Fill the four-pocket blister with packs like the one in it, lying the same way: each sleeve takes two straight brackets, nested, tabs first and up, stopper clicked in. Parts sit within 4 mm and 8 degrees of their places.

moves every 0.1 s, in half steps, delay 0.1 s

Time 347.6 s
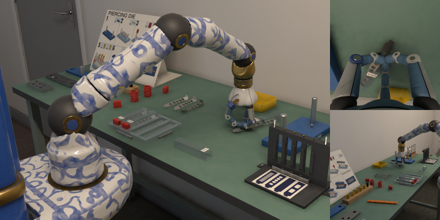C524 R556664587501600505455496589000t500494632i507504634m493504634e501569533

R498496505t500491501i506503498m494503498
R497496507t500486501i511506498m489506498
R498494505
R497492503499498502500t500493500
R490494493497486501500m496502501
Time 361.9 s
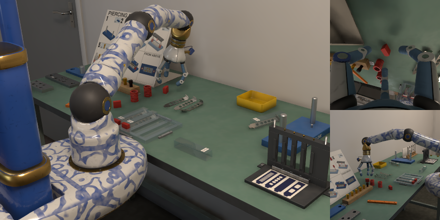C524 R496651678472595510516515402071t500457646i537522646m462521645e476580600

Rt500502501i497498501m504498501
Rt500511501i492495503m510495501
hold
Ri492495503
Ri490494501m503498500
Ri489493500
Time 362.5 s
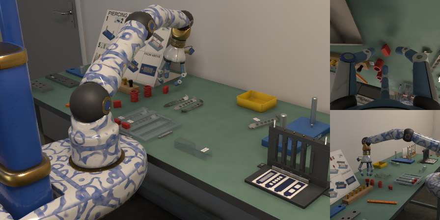C524 R496651678472595510516515402052t500467647i530518649m471517646e476580600

Ri488493499
Ri487493498
Ri489494498
hold
hold
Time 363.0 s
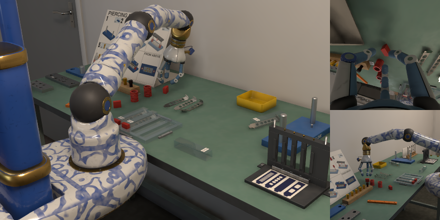C524 R496651678472595510516515402038t500468647i514508648m472516646e476580600

R502524495500504500500
R505546489500506500500
R504546491
R502532496
R498518499
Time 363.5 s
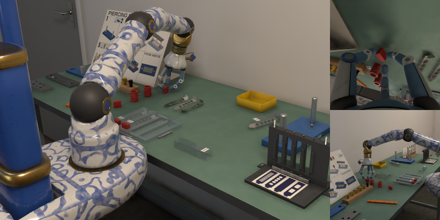C524 R497659677472595511514515402035t500468647i510506647m472516646e477580600

hold
hold
hold
Rt500511500i497498500m507496501
hold
Rm507496501
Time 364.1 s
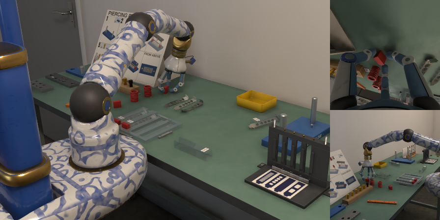C524 R497661676472595511514515402033t500470647i510506647m473516647e477580601

Rm506497500
Rt500504500m509495498
Rt500506499m511493496
Rt500507498m512491495
Rt500509496m511490494
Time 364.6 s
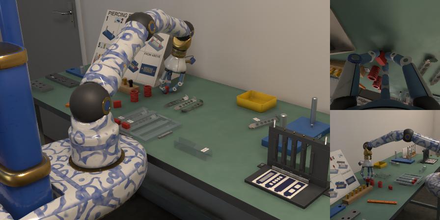C524 R496661676472595511514515402021t500477648i507504647m480513648e477580601

Rt500510495m509488495
Rt500511493m508486494
hold
hold
R504472495501500498500
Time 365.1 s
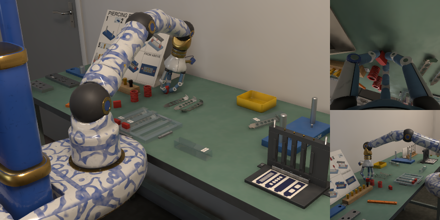C524 R497661676472595511514515402019t500478646i507504647m482514647e477580601

R509448484502496496500
R525456459502486490500
R540482435505476485500
R545494424507472484500
R547496420506472483500
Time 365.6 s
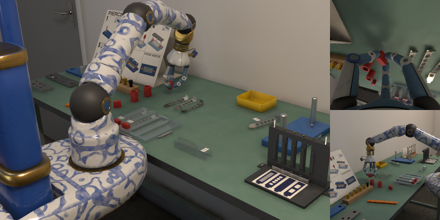C524 R502654669478597511524516404019t500478645i507504647m481514647e476570595

R546498422504472482500
R546500422504470482500
R546498422504470482500
R546498422502472481500
R546500422501472483500
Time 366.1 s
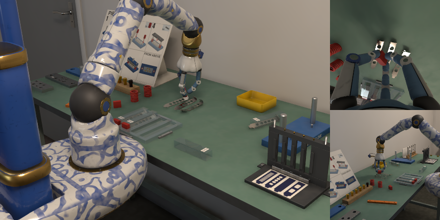C524 R515653648491599513551516415019t500478645i507504647m481514647e476556582

R544500428501466483500
R528500453501440483500
R509498484500412485500
R501498498499398487500
R500500500499394487500
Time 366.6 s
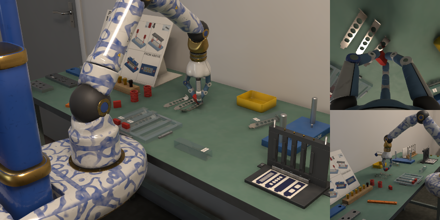C524 R523653634500599514581508442019t500478645i507504647m481514647e478549572

R500500500499394487500
R500500500499396487500
R500500500499396487500
R500500500499394487500
R500500500499394487500
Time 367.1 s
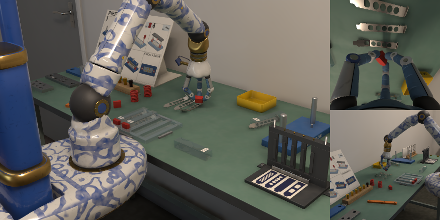C524 R523653634499599513590495544019t500478645i507504647m481514647e483550568

R500500500501394487500
R500500500501394487500
R502500501499394487500
R500500500499396487500e529510480
R503500493499400487500
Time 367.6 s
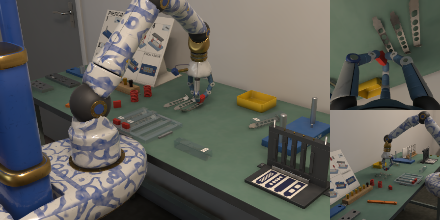C524 R523653634499599513512487598019t500478645i507504647m481514647e489551564

R521500463498426484500
R539498434499452482500
R548498418499466482500
R551498416497470481500
R550500415496470480500
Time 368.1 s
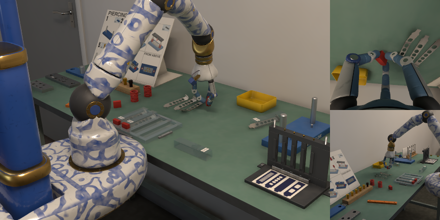C524 R531653622505599513451491587019t500478645i507504647m481514647e492549554

R547500416496470480500
R549500417496470480500
R551500417496472480500
R546504422495474482500
R539508432494476484500
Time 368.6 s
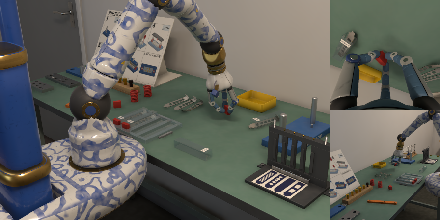C524 R543653602518597514430503571019t500478645i507504647m481514647e490544541

R523508460496484489500
hold
hold
hold
R508510486
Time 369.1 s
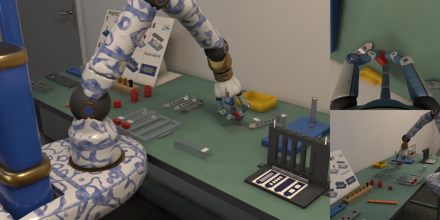C524 R550655591525596514421512560019t500478645i507504647m481514647e490544537

R516518470499498502500
R519524463498498504500
R519522467497498501500
R519516482
R521510498
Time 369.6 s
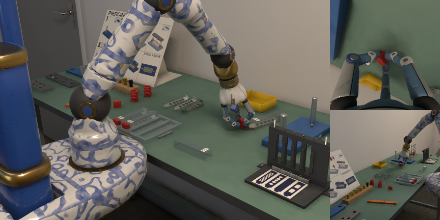C524 R553659585524596514420511560019t500478645i507504647m481514647e493546534

R523504508
R522502510
R513500506500500500500
hold
hold
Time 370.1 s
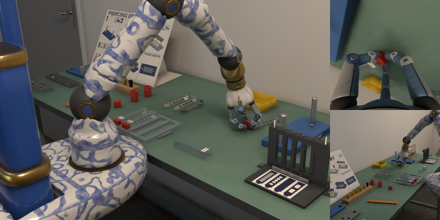C524 R559661585524596513420512559019t500478645i507504647m481514647e497549535

R504500502
R507500503499500502500
R509500504
R509500504
R508500506
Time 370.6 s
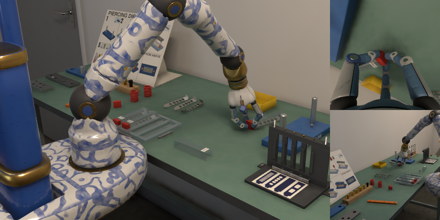C524 R560661586523596513420511559019t500478645i507504647m481514647e498550535

R508500506
hold
R502500501
hold
hold
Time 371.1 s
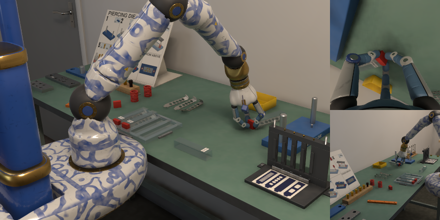C524 R562661587523596513420511559019t500478645i507504647m481514647e499551535

Rt500489500i506503500m493504500
Rt500490499m494503499
Rt500491499i506503500
R500500500t500494500i506503500m493504500
Rt500498501i506503499m496501500
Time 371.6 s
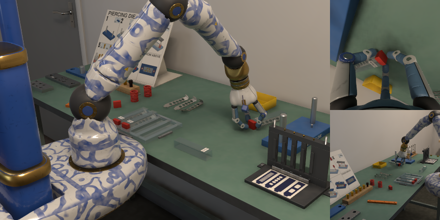C524 R562661587523596513420511559033t500469645i512507647m476516646e500551536

Rt500500502i506504499
Ri506504500m499499500
Ri505503501
hold
hold
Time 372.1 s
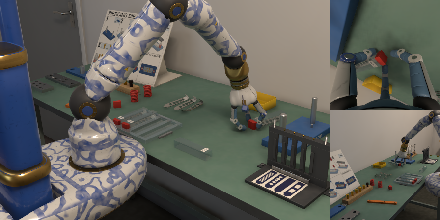C524 R562661587523596513420511559043t500468646i520512646m472516647e500551536

R509496504496496505500
R517492510493492510500
R523494513492492512500
R521496512493494510500
R514500508495496506500
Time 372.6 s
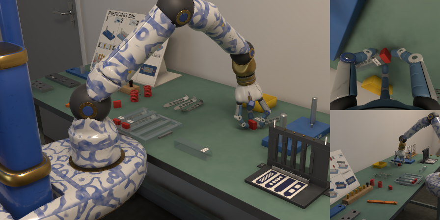C524 R565660589516598510417508554043t500468646i521512647m472516647e503554536

hold
hold
hold
Rt500511500i492496500m509495500
hold
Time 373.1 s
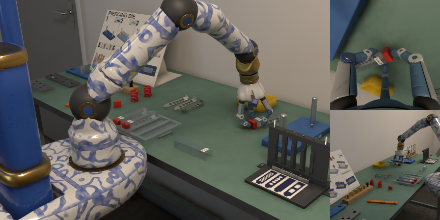C524 R566660589514599508416507553043t500468646i521512647m472516647e506557537

Ri492495500m508495500
Rt500504500i494497499m505497500
Rt500506500i492495498m507495499
Rt500508499i490493497m510493498
R500500500t500510497i489493496m512491496
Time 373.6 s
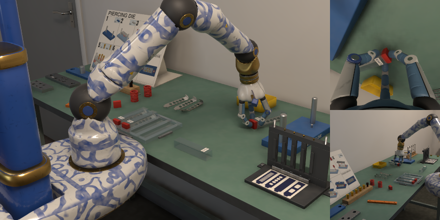C524 R566660589514599508416507553028t500477648i515509648m479513648e506557537

Rt500511496i487491494m513490494
Rt500512494i487491493
Rt500514492
hold
hold
R498468499
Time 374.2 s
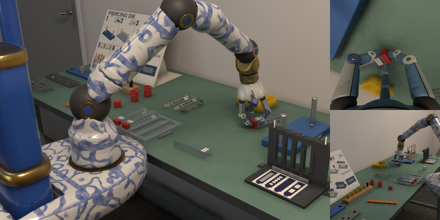C524 R566660589514599508416507553025t500478647i513508648m479512648e506557537

R490440502
R458446516501498498500
R423472529501496498500
R403488535503494499500
R397496534502494501500
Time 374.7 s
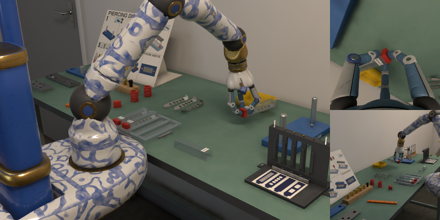C524 R555650593515598509415508552025t500478646i513508648m479512648e498549537

R397500533502494501500
R398500535502494501500
R398498535502492501500
R397498534502492501500
R397500534504494502500
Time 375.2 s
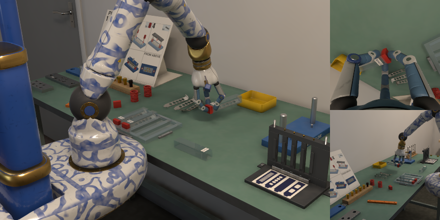C524 R527650602515598511412508546025t500478646i513508648m479512648e484540540

R397500534504494502500
R398500535502494501500
R396498536502494501500
R396498536503494499500
R397500534503492499500
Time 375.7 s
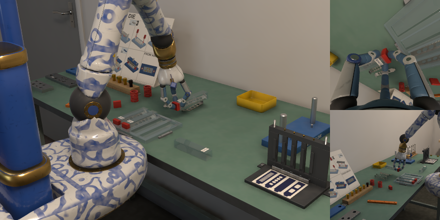C524 R500650611515598514410508542025t500478646i513508648m479512648e470535544

R398500535502492501500
R398500535502494501500
R397500534502494501500
R397500534504494502500
R398500535504494502500
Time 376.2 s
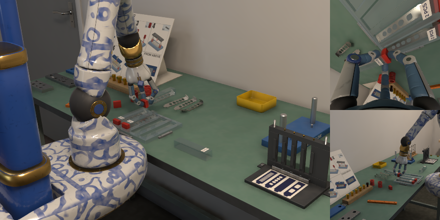C524 R472650620515597517407508537025t500478646i513508648m479512648e462534549

R397500534502494501500e493508530
R397500534503492499500
R405500531503494499500
R441500519502496501500
R479500508
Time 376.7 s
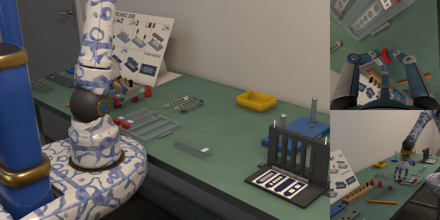C524 R446650629515597520405508532025t500478646i513508648m479512648e458536558

hold
hold
B499498500
B497491500
B494481500
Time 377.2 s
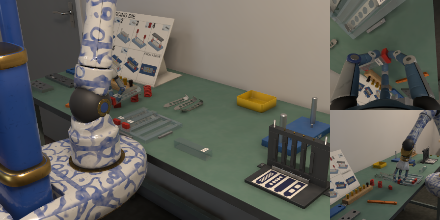C524 R445650629514597520405507531025t500478646i513508648m479512648e458536559

B491471500
B489464500
R501498498 B487458500
B486454500
B485451500
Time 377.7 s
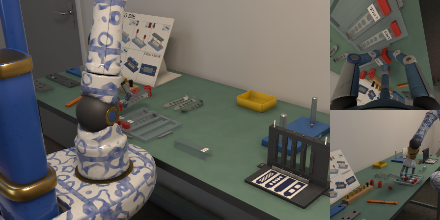C524 R453650612514597520405507531025t500478646i513508648m479512648e465536544

B485452500
B486455500
B487459500
B489466501
B492474501
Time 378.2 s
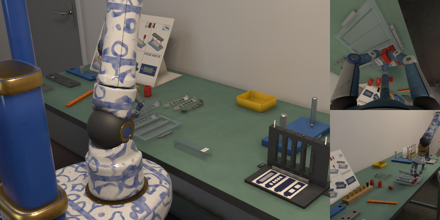C524 R464650589514597520405507531025t500478646i513508648m479512648e475536520

B495483500
hold
hold
hold
hold
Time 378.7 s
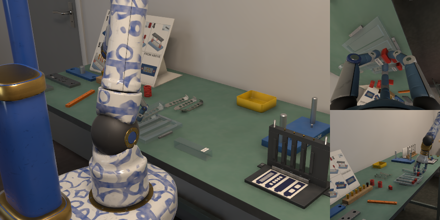C524 R466650583514597520405507531025t500478646i513508648m479512648e479536513

hold
hold
R499516502
R499530502
R499522502
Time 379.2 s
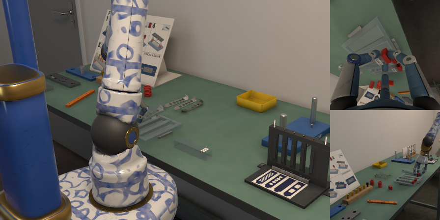C524 R466652583514597520405507531025t500478646i513508648m479512648e479537514

R500506500
hold
hold
R505504498502496501500
R508510497505496504500
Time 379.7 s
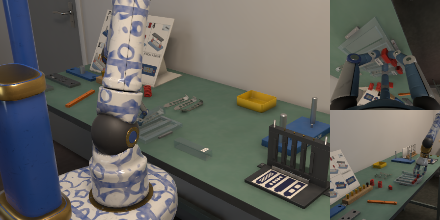C524 R466654583514597520405507531025t500478646i513508648m479512648e480538516

R506514496
R503514497502498501500
R497510497500498500500
R495506496497500503500
R498504499489500510500
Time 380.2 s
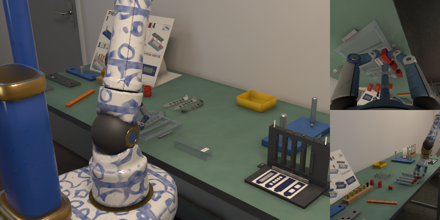C524 R467658583512597522404505529025t500478646i513508648m479512648e481538517

R503504503484500517500
R504502502488500512500
R500500500496500505500
hold
hold
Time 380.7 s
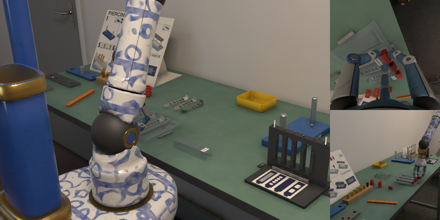C524 R467658583503599513404499529025t500478646i512508648m479512648e487541519

Rt500493500i505502499m497503498
Rt500488499i507503499m494505498
Rt500487499i507503499m494506498
Ri504502499m497503498
Rt500501501i499499500m501499500
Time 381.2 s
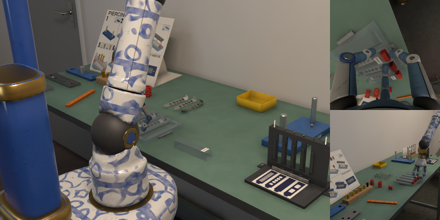C524 R467658583503599513404499529038t500468646i517510647m475515647e487541519

Rt500506501i497499500m505496501
Rt500507501
Ri498499500m502498500
hold
hold
R501484498
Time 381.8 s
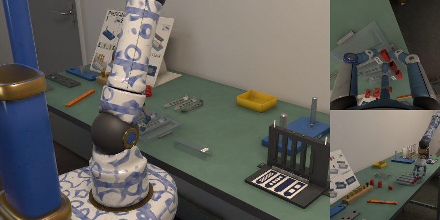C524 R467658583503599513404499529032t500472646i516509647m478513647e487541519

R501470498
R500464500
R502468501
R500480500
hold
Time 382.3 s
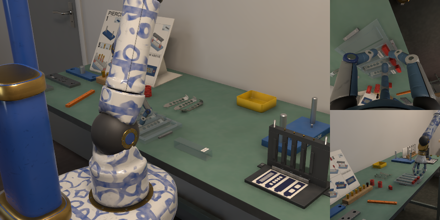C524 R467652583503599514404499529032t500472646i515509647m477513646e486538515

hold
hold
R523500484499486497500t500497497i508505495m494504493
R543500467500472496500t500487497i520512497m487508497
R553498460499466493500t500486498i520512498m487508499
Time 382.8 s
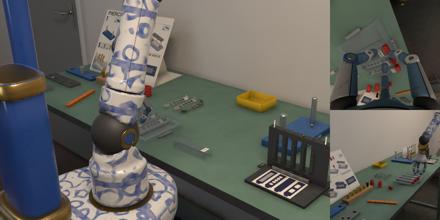C524 R468651582504599513403500525033t500472646i516509646m477513645e486538513

R553498460499466493500
R552500462497466492500
R553500460497468492500
R552500462497468492500
R553500460499466493500
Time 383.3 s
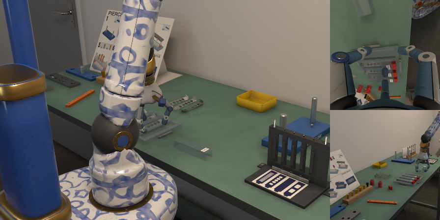C524 R483651571505599514400506494067t500458644i536521644m464521644e487535502

R552500462499466493500e506496463
R551500460497466492500
R550498461497466492500
R552498462497466492500
R553500460497468492500
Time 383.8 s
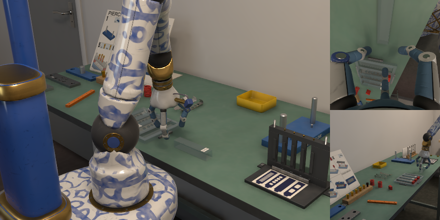C524 R496651561507599514408512463068t500458644i536521644m464521644e488534493

R553500460497468492500
R552500462495466491500
R550500463495468491500
R530500476498482495500
hold
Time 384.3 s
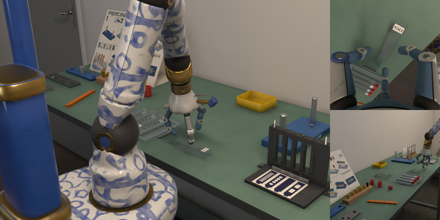C524 R509651552509599514423516439068t500458644i536521644m464521644e492535483

hold
R500500500500500500500
hold
hold
R495524496498494499500
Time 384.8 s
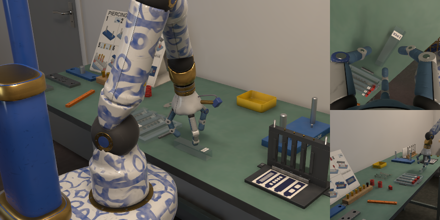C524 R512651550510598514426517435068t500458644i536521644m464521644e493535482

R493546490498490499500
R495548491498492499500
R498538495
R498520499
R500506500
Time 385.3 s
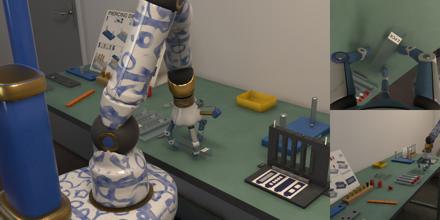C524 R511660548510599513430516431068t500458644i536521644m464521644e497537487

hold
hold
Rt500503503i497498502m503498502
hold
Rt500503503
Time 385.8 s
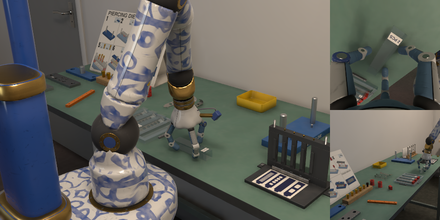C524 R511661548510599514430517431067t500458645i536521644m464521644e498537488

Rt500505502i497498502m503498502
Rt500506501i497498501m503498501
Rt500507500i497498501m504498501
Rt500509500i495497501m505497501
Rt500509499i495497500m505497500
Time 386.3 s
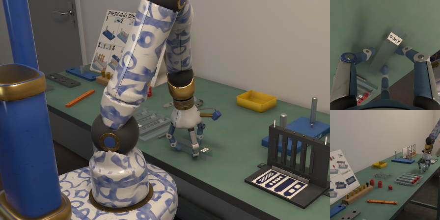C524 R511661548510599513430517431055t500466648i531518647m469518647e498537488

Rt500508499i495497500m506497500
Rt500509498i494497499m506496499
Rt500509499i494496500m506496499
Rt500509499i496496500
R500494500t500510498m504496499
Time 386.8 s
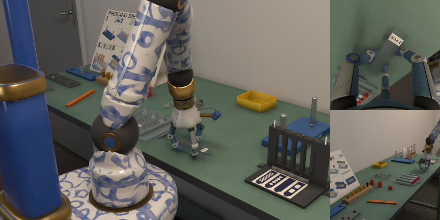C524 R511661548510599514430517431042t500474648i526516648m474516648e498537488

R502470505500504500500t500512496i498496499m503496499
R505446513500510500500t500515494i498496499m502495499
R508454526499522502500m501495499
R513480539498532504500
R516496547498536504500
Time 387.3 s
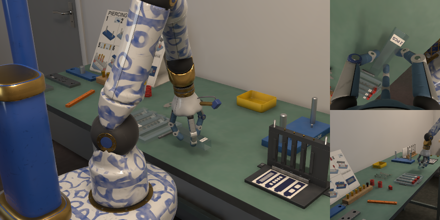C524 R512653551511599512424516437042t500478647i526519648m474519648e493535486

R516500547498538504500
R516500547499538502500
R518500548499538502500
R516500547499538502500
R514500546499538502500
